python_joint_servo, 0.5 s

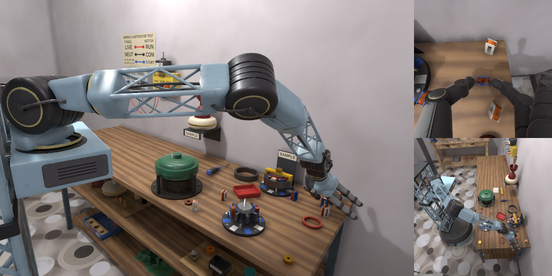R joints 46 80 44 70 -65 16 97, 976 -283 48, 60 8 -80, 12 -99 -1, 35, tips 0 -30 176, 30 122 160, 0 28 178, -30 125 157. Torso joints 632. Base. Camera 12 -741 583, 57 77 -29, 81 -59 3
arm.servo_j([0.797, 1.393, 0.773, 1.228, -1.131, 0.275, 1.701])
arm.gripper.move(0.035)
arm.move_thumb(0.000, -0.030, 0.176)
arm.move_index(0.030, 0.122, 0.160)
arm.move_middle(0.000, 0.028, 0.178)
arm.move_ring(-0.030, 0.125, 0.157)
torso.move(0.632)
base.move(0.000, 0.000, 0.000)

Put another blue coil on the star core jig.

arm.servo_j([0.792, 1.397, 0.763, 1.225, -1.132, 0.266, 1.706])
arm.gripper.move(0.007)
arm.move_thumb(0.000, -0.014, 0.172)
arm.move_index(0.030, 0.122, 0.159)
arm.move_middle(0.000, 0.006, 0.172)
arm.move_ring(-0.030, 0.122, 0.159)
